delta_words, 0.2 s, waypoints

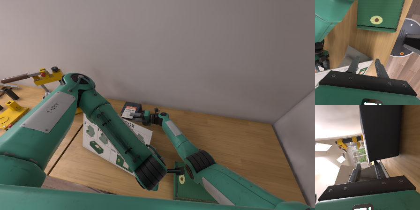R -164 695 521, -98 11 17, 11 99 -2, 40. L -9 603 163, 4 96 26, -16 26 -95, 48. Base. Camera 1657, 0 74 67, 100 0 0

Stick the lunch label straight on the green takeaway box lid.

R left 2 tipaway 0 L right 0 B500500500
